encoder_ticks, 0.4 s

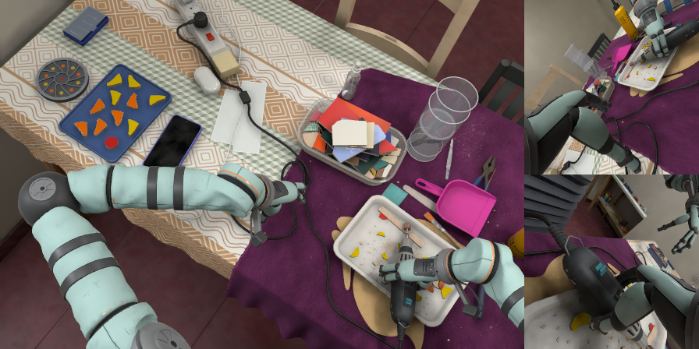R joints 94 42 -93 80 -65 59 90, 517 -31 33, 1 0 -100, -35 94 0, 54, tips 13 6 105, 18 73 105, 3 73 105. L joints 50 86 -36 131 86 -69 57, 470 243 132, 0 0 -100, -91 42 0, 81, tips 13 10 103, 18 -89 104, 3 -90 105. Torso joints 170. Base. Camera 61 98 1155, 40 19 -90, 54 -84 7
3120,2530,992,2958,1311,2723,3076,54,13,6,105,18,73,105,3,73,105,2617,3026,1637,3534,3026,1262,2701,81,13,10,103,18,-89,104,3,-90,105,170,0,0,2048

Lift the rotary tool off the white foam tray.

3114,2527,991,2954,1310,2719,3073,52,13,8,105,18,70,105,4,71,105,2617,3025,1637,3533,3026,1262,2701,81,13,10,103,18,-89,104,3,-90,105,170,0,0,2048
